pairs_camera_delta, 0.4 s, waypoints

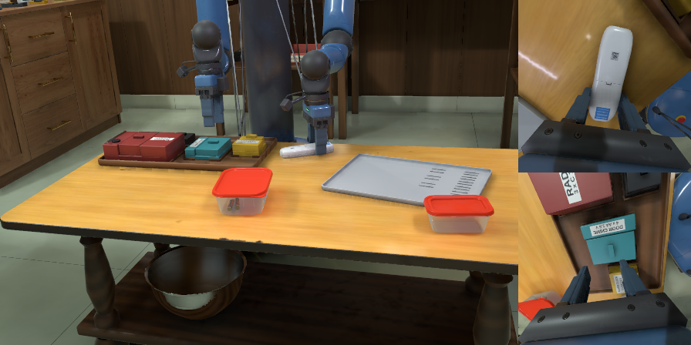R -121 -140 1504, 7 97 25, 32 -26 91, 54. L 159 -70 1525, 7 93 36, -21 -34 92, 49. Base. Camera 505, -6 -93 -36

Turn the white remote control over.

R: position x=+34 y=-12 z=-1 rotation rx=+0.8 ry=+4.4 rz=-19.0 grip=+12 | L: position x=-10 y=-43 z=-13 rotation rx=+2.6 ry=-2.7 rz=+6.5 grip=-10 | base forward=+0 left=+0 turn_left=+0.0
